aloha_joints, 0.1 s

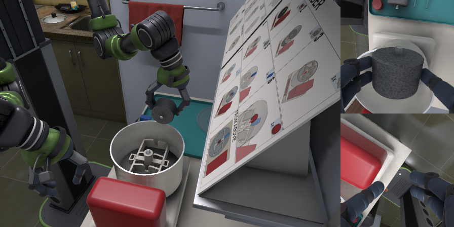R joints 38 -4 127 43 -111 118, 386 -367 1082, 0 0 -100, -71 -71 0, 35, tips 0 -27 145, 12 25 146, -12 25 146. L joints -33 18 103 -17 -97 -145, 499 -37 1092, -20 -6 -98, 97 12 -20, 61, tips 0 38 145, 12 -40 147, -12 -40 147. Torso joints 784. Base. Camera 729 -591 1556, -28 72 -63, 93 36 0
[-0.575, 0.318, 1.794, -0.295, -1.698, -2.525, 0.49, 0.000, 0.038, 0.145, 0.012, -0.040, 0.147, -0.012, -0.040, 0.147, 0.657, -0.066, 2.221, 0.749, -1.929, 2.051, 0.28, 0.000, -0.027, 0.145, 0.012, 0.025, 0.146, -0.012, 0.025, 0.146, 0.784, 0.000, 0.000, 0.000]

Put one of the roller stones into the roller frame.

[-0.710, 0.380, 1.701, -0.388, -1.647, -2.385, 0.37, 0.000, 0.006, 0.136, 0.012, -0.011, 0.141, -0.012, -0.011, 0.141, 0.658, -0.067, 2.221, 0.750, -1.929, 2.051, 0.28, 0.000, -0.026, 0.145, 0.012, 0.025, 0.146, -0.012, 0.025, 0.146, 0.784, 0.000, 0.000, 0.000]
